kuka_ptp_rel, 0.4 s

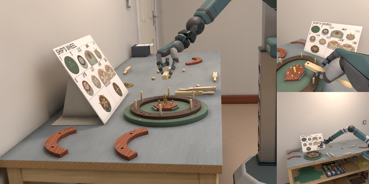R joints 49 48 78 3 48, 589 -547 122, 58 2 -82, 9 -100 4, 6, tips 16 32 124, 16 60 125, 6 45 62. Torso joints 597. Base. Camera 1989 -351 417, -94 -21 -25, -20 98 -7

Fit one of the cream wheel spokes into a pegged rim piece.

PTP_REL {A1 -2.44, A2 6.10, A3 -8.09, A4 2.22, A5 -0.21}
GRIP(0.0)
